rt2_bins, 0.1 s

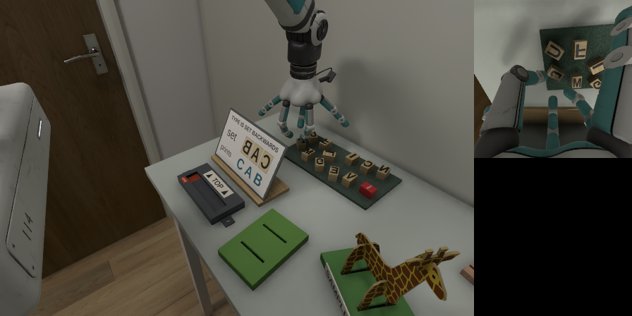R 675 247 68, 0 0 -100, -74 -67 0, 40, tips 0 -28 146, 112 -36 130, 17 22 146, -17 23 146, -112 -36 130. Base. Camera 267 -270 482, 31 73 -61, 89 -45 -7

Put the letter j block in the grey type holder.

0 128 129 126 128 128 128 190 128 128 128 128 128 128 128 128 128 128 128 128 128 128 128 128 128 128
